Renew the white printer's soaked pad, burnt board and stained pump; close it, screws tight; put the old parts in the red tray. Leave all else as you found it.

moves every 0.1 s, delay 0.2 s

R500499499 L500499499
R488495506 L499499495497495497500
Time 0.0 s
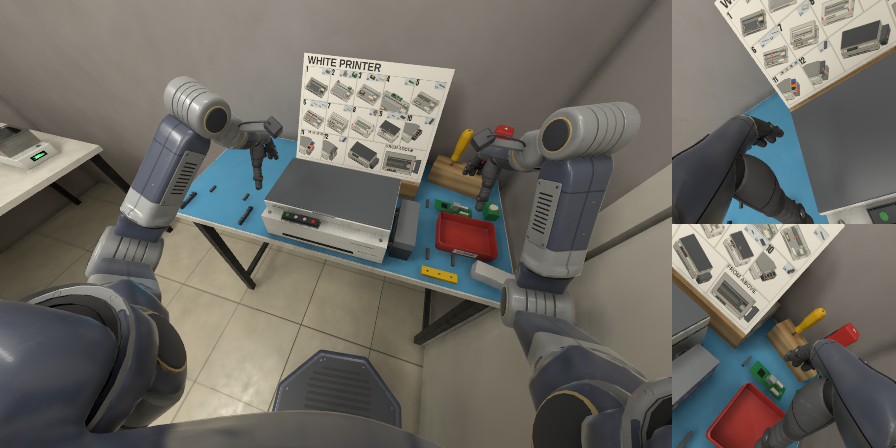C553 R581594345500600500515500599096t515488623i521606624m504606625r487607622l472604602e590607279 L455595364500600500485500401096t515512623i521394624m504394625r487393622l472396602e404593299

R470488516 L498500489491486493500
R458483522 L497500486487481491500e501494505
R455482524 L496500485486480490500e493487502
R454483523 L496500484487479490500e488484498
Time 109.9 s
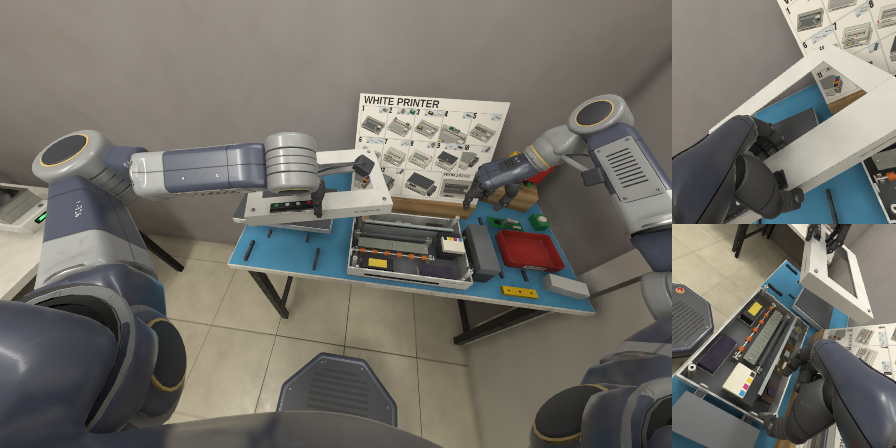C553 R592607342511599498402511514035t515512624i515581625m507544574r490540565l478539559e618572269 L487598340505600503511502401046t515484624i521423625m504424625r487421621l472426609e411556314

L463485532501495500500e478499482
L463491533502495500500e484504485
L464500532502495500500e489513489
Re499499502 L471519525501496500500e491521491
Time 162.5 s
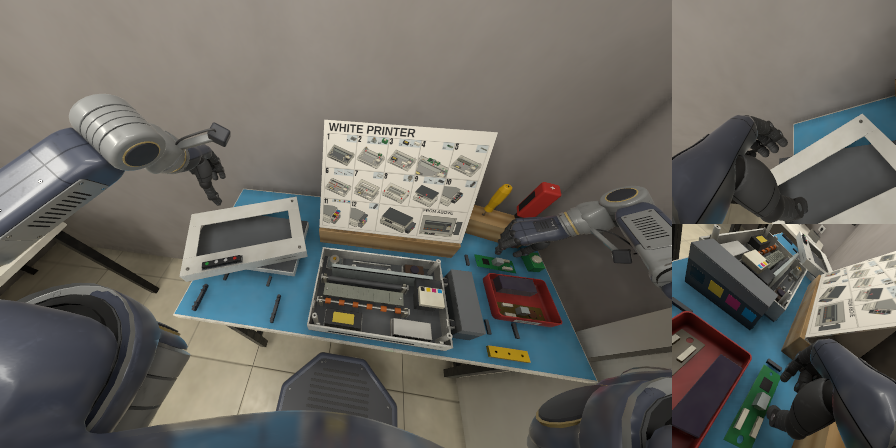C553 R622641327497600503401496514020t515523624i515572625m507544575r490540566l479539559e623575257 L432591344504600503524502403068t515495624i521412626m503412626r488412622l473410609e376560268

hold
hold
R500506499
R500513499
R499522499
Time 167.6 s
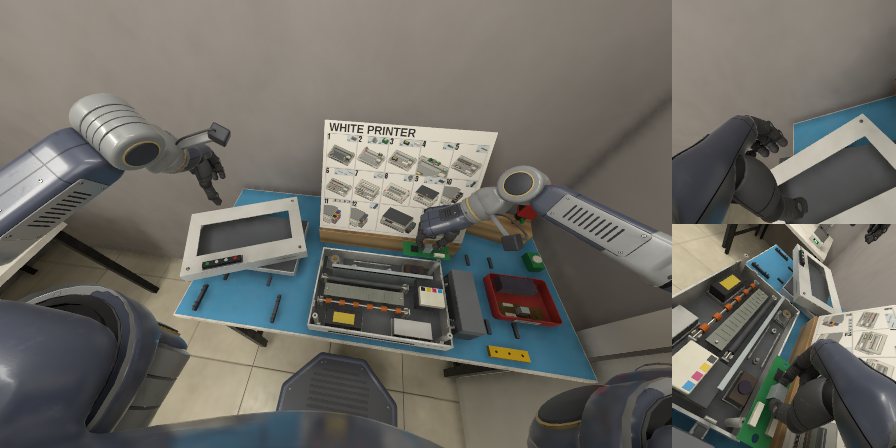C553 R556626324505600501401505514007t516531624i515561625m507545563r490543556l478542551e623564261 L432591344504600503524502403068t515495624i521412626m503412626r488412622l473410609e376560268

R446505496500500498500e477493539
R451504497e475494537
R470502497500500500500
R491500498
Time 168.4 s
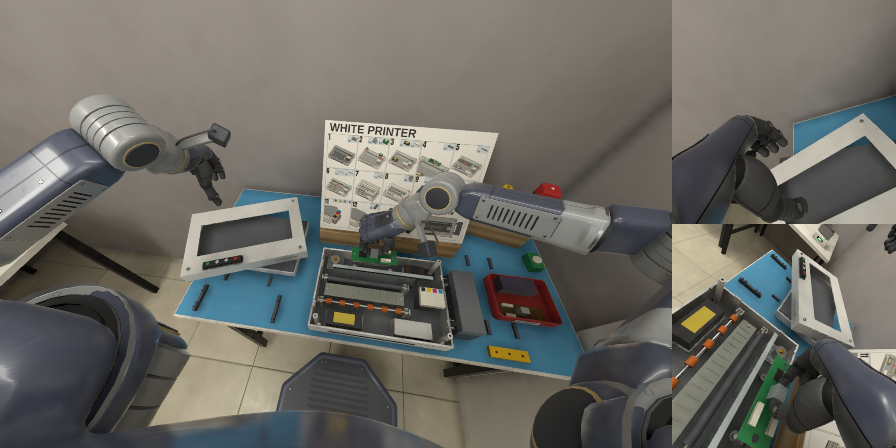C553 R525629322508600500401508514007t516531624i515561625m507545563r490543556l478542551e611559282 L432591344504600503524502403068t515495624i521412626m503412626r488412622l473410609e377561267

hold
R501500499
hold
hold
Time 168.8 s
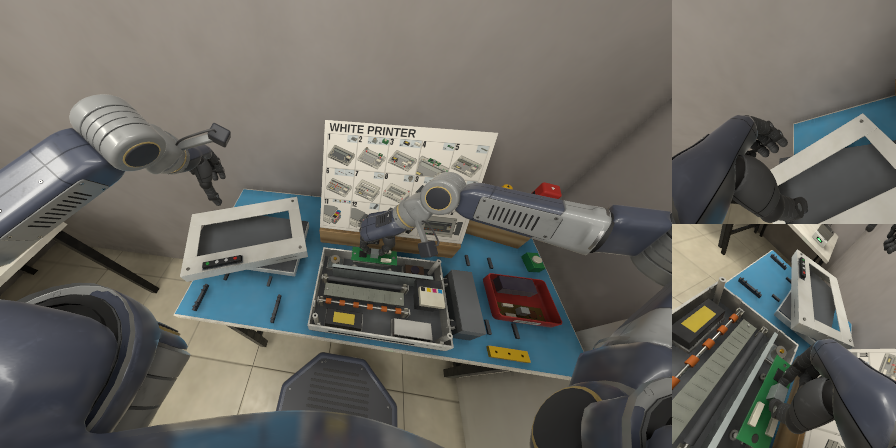C553 R525629322508600500401508514007t516531624i515561625m507545563r490543556l478542551e611560282 L432591344504600503524502403068t515495624i521412626m503412626r488412622l473410609e377561267

hold
R502503499
R503508498501500501500
R503518498
R501527499
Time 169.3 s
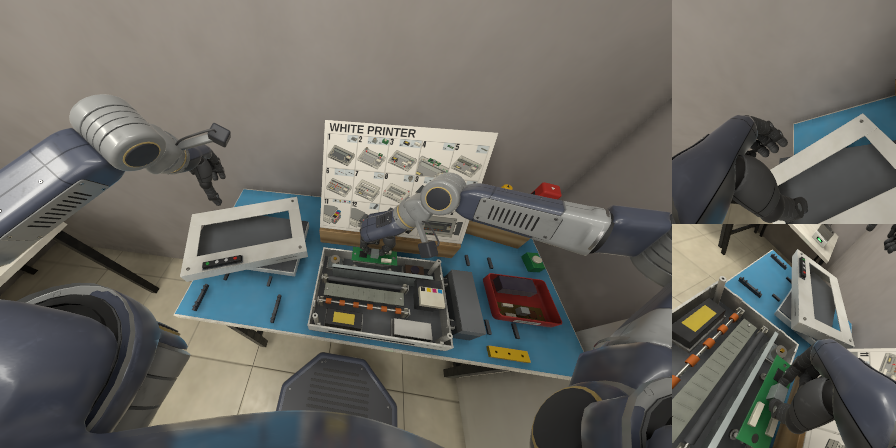C553 R525630322508600500401508514007t516531624i515561625m507545563r490543556l478542551e612560282 L432591344504600503524502403068t515495624i521412626m503412626r488412622l473410609e377560267

R500530500e497518502
R500529499e497514502
R501517498
R500505498
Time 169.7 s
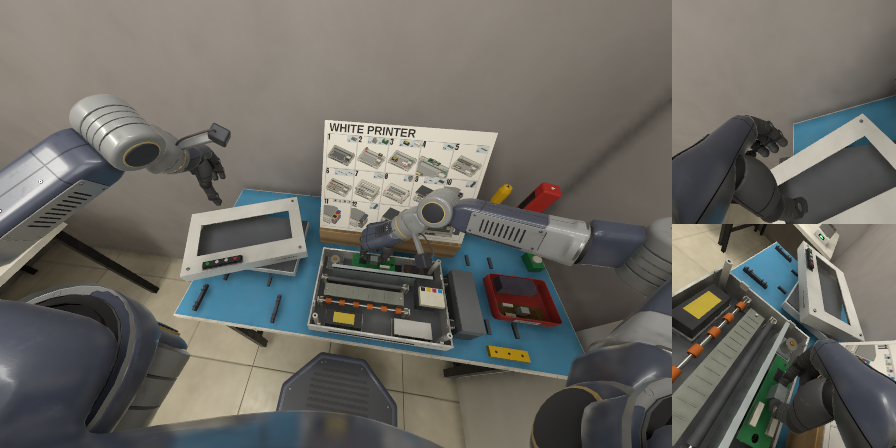C553 R526641323507600501401507514007t516531624i515561625m507545563r490543556l478542551e611567281 L432591344504600504524502403068t515495624i521412626m503412626r488412622l473410609e376560268

hold
R500499499
hold
hold
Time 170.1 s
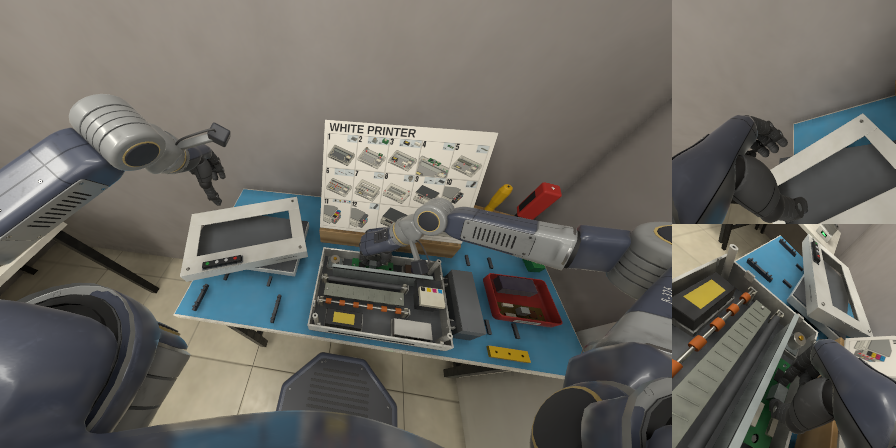C553 R526645322507600501401507514007t516531624i515561625m507545563r490543556l478542551e611569282 L432591344504600504524502403068t515495624i521412626m503412626r488412622l473410609e377560268

R501500499
R501503499
R501505499
R500506499
R500506499
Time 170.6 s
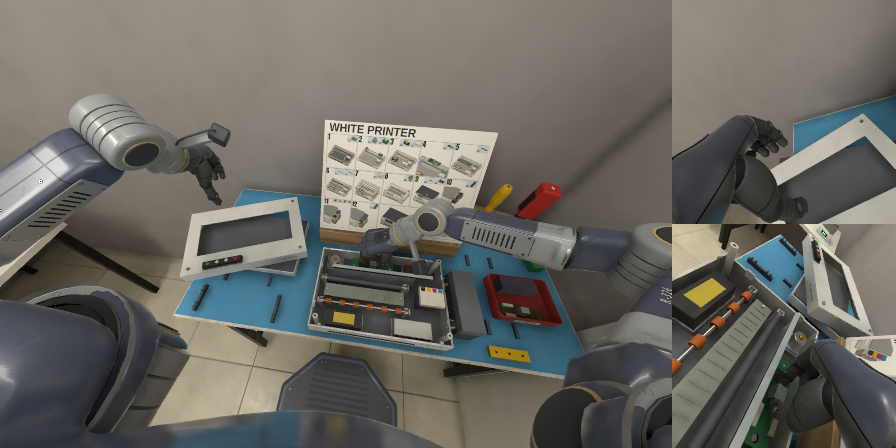C553 R526646322507600501401507514007t516531624i515561625m507545563r490543556l478542551e611569281 L432591344504600503524502403068t515495624i521412626m503412626r488412622l473410609e377560268

R500504499
hold
hold
hold
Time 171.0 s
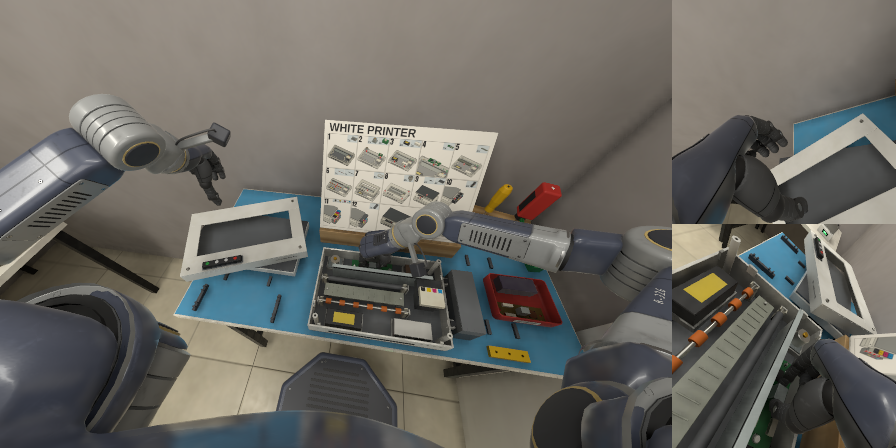C553 R526648322507600501401507514007t516531624i516561625m507545563r490543556l478542551e610571281 L432591344504600503524502403068t515495624i521412626m503412626r488412622l473410609e377560267

Rt500506498i501493498
Rt500499500i500499500
Rt500499500i500502500
Rt500498500i500503500
Rt500497500i500504500
Rt500493500i500508500m500500502r500499502l500499501
Rt500495500m500498506r501496503l501497503
Rm499500506r500499505l501498505
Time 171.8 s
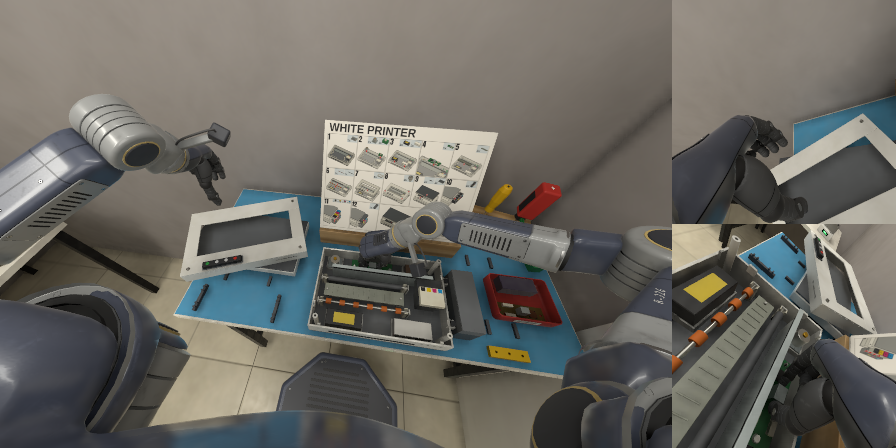C553 R526648322507600501401507514012t515528624i516564625m507545563r490543556l478542551e610571282 L432591344504600503524502403068t515495624i521412626m503412626r488412622l473410609e377560268

Rm499500506r500499504
Rm499500506r500502505
Rm500500502r500499505l500501503
Rm500500502
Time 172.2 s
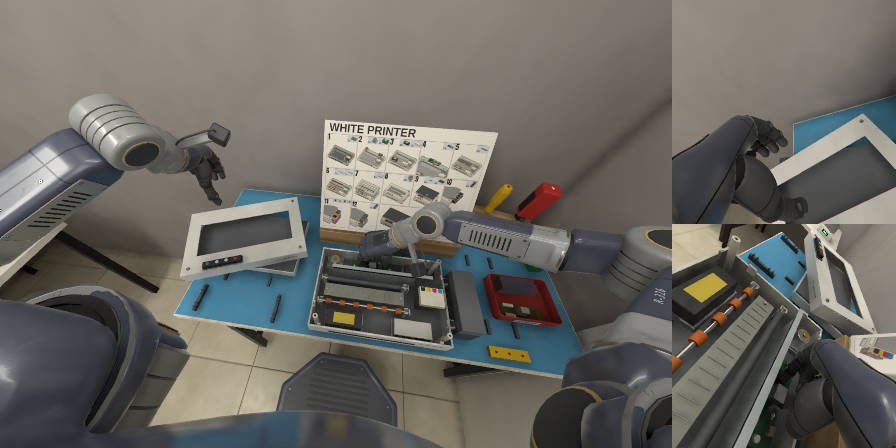C553 R526648322507600501401507514020t515523624i515571625m506545569r490541560l479539555e610571282 L432591344504600503524502403068t515495624i521412626m503412626r488412622l473410609e377560268

Rm500500502r500499503l500500502
Rm500500502l500500501
hold
R500491499t500490500i500509500m500500501l501500501
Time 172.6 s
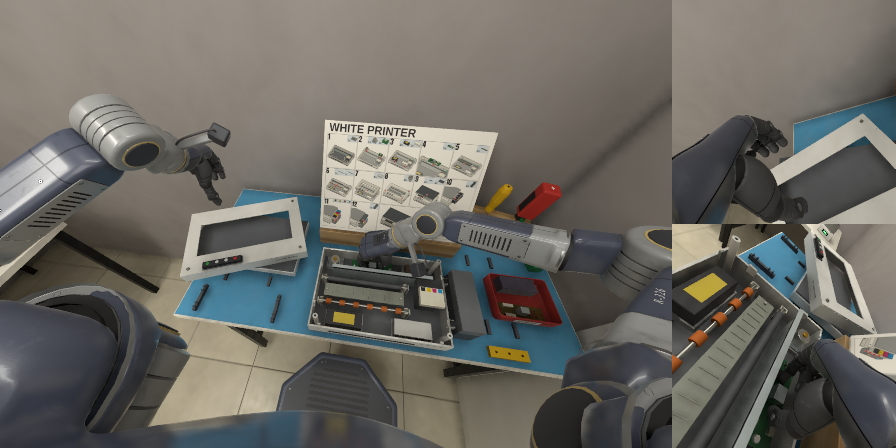C553 R526648322507600501401507514020t515523624i516571625m506544573r490540566l478540558e610571282 L432591344504600503524502403068t515495624i521412626m503412626r488412622l473410609e377560268

R500477499t500484500i500516500
R501468499e503483499
R501465498t500491500l500499501e503479499
R500461498e502479499
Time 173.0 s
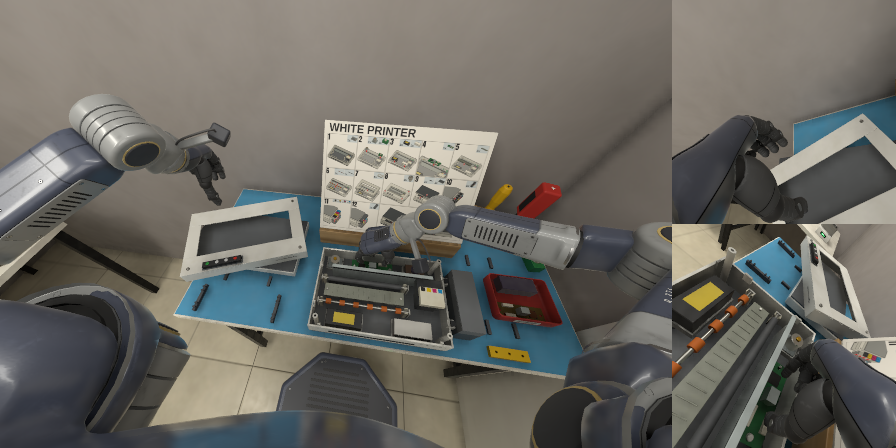C553 R526642322507600501401507514036t515512624i515582626m506544574r490540566l479540559e611569281 L432591344504600503524502403068t515495624i521412626m503412626r488412622l473410609e376560267

R501455499e503477497 Le500498501
R512461497500500501500e510483487
R530479494499499502500e518497474
R542498492499500503500e523510465
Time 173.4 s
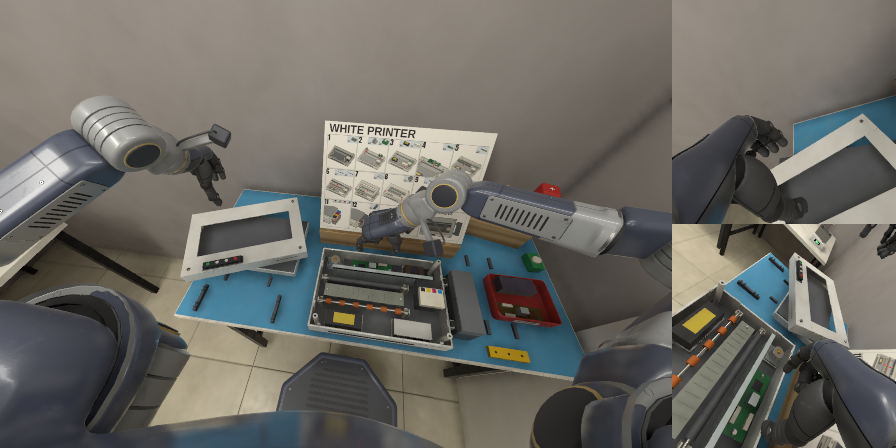C553 R527624322507600501401507514044t515506624i516587625m506544574r490540566l479539560e613559280 L432592344504600503524502403068t515495624i521412626m503412626r488412622l473410609e377560267

R546513491499500504500e522519460
R546521490499500503500e517522462
R546524491499500503500e513520464
R534518493e508517473
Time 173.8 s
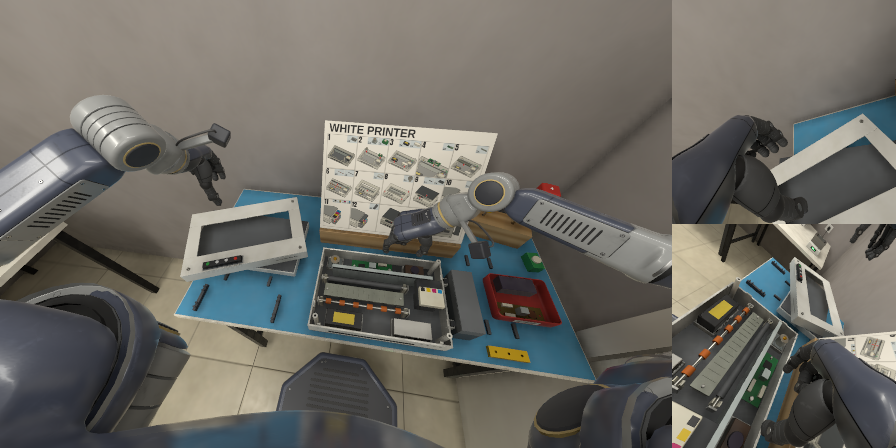C553 R544625319502600500401502514044t515506624i516587625m506544574r490540566l479539560e621562266 L432592344504600504524502403068t515495624i521412626m503412626r488412622l473410609e376560267

R516508496e503506489
hold
hold
hold
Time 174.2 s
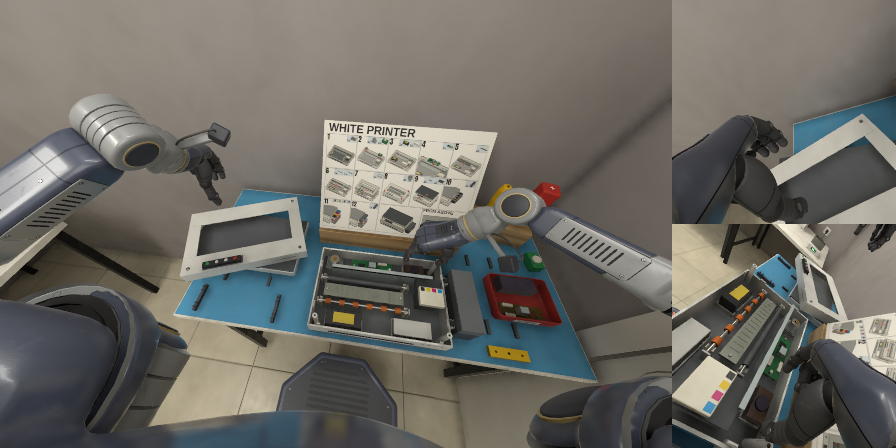C553 R556631317500600500401500514044t515506624i516587625m506544574r490540566l479539560e625568254 L432591344504600504524502403068t515495624i521412626m503412626r488412622l473410609e376560268

hold
R500505500
R499512500500499500500
R499518500
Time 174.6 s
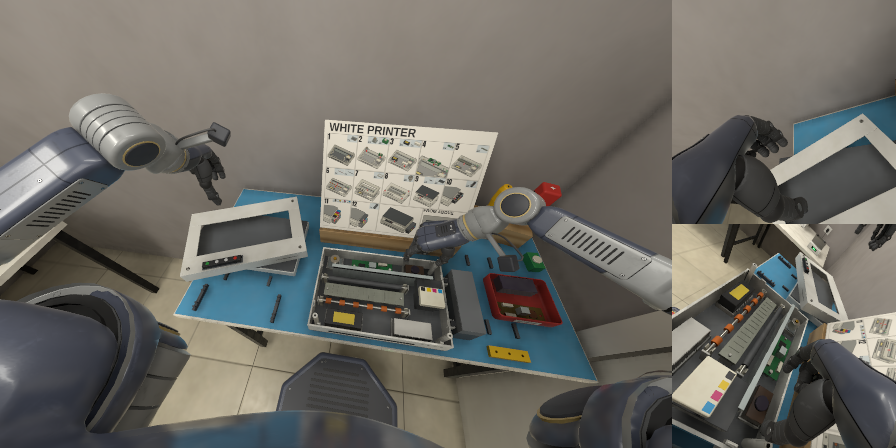C553 R556631317500600500401500514044t515506624i516587625m506544574r490540566l479539560e625567254 L432591344504600504524502403068t515495624i521412626m503412626r488412622l473410609e376560268

R500522500
R500523499
R500523499e497511502
R500523499e496512503
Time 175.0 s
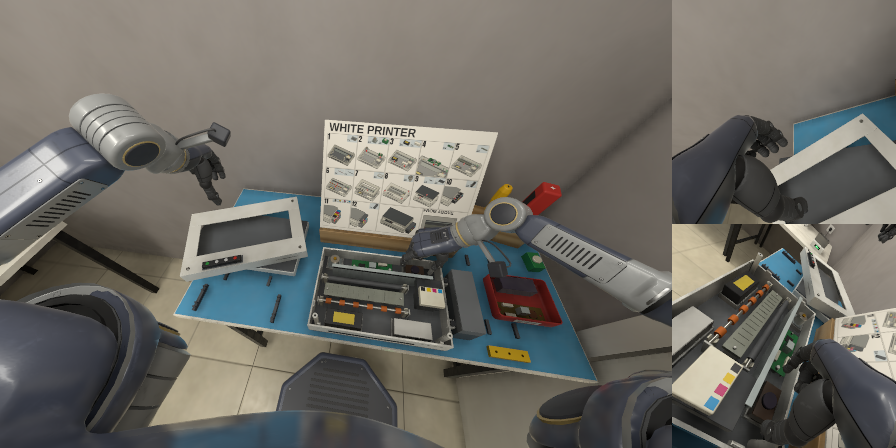C553 R556640317500600499401500513044t515506624i516587625m506544574r490540566l479539560e624572255 L432591344504600503524502403068t515495624i521412626m503412626r488412622l473410609e376560267

R500522499e497512501
R500513499e498507501
R500504499e499502501
Re500499501
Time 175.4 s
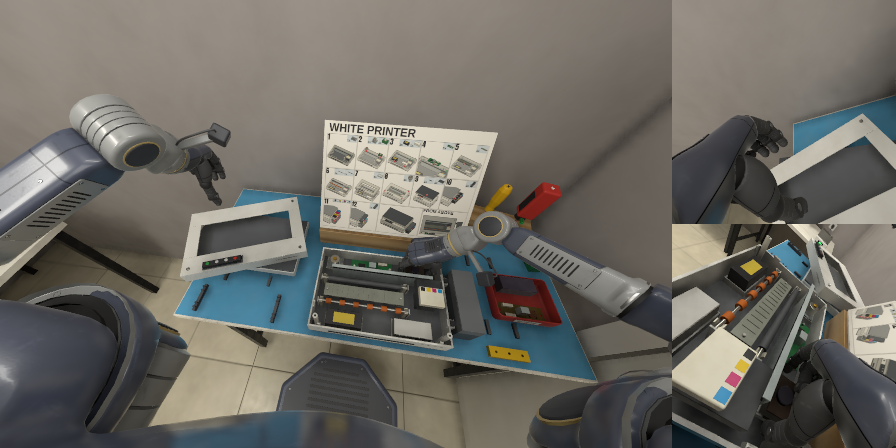C553 R555650317500600499401500513044t515506624i516587625m506544574r490540566l479539560e623578256 L432591344504600503524502403068t515495624i521412626m503412626r488412622l473410609e376560267

hold
Rt500506500i500495500
Rt500513500i500487500
Rt500513500
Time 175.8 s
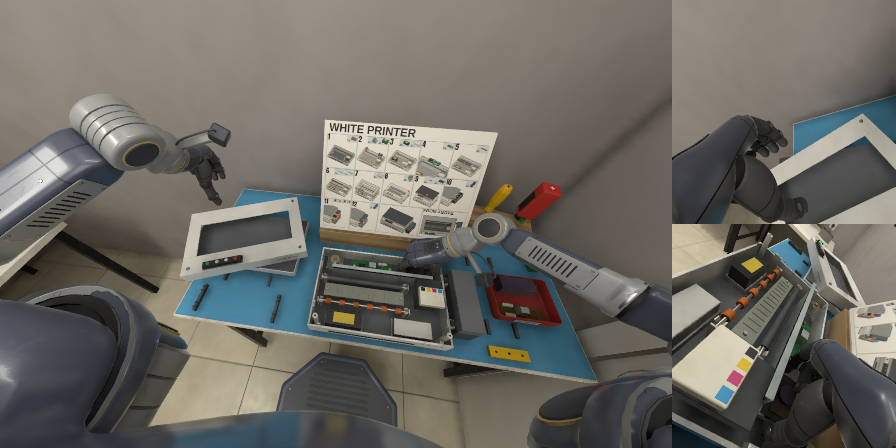C553 R555650317500600500401500513044t515506624i516587625m506544574r490540566l479539560e623578256 L432591344504600504524502403068t515495624i521412626m503412626r488412622l473410609e376560267

Rt500511500i500488500
Rt500502500i500497500l500500499
Rt501511499i501489498m500500497r500500497l500501498
Rt501520497i502480496l501500497
Rt501523496i502479495m500500497r500500497l501501497
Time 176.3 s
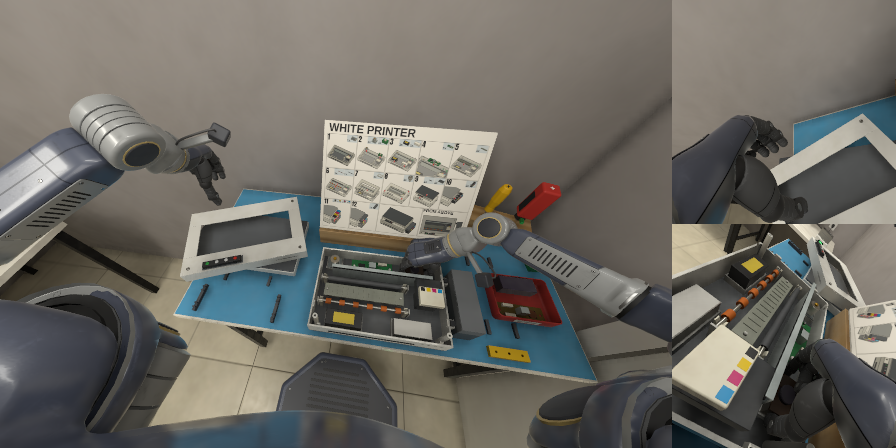C553 R555650317500600500401500513032t515514625i515577626m506544574r490540566l478539560e623578256 L432591344504600504524502403068t515495624i521412626m503412626r488412622l473410609e376560268

Rt501525495i502477495m500500497r500500497
Rt502525495m500500497r500500497l501501498
Ri503477495m500500497r500500497l500500498
Rm500500497r500500497l500500498
hold
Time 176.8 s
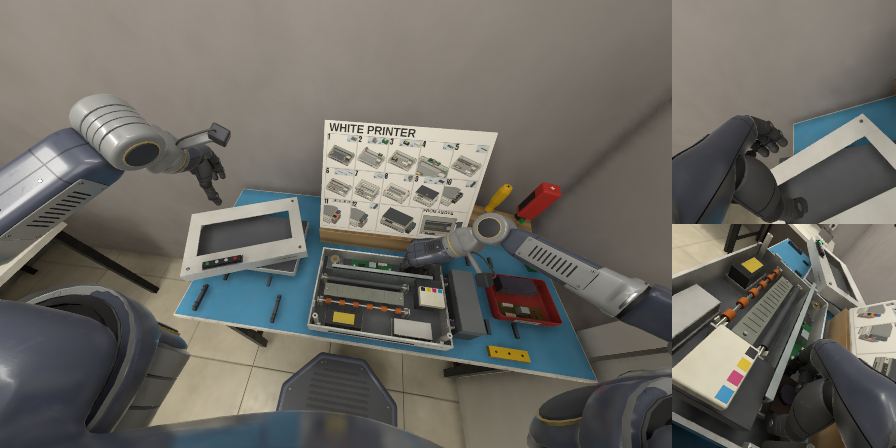C553 R555650317500600499401500513030t515515624i515576625m506544570r490540562l479540556e623578256 L432591344504600504524502403068t515495624i521412626m503412626r488412622l473410609e376560268

R500496499m500500497r500501497l500501498
R500479499
R500461499m500500497l500501498
R500453499e505475499
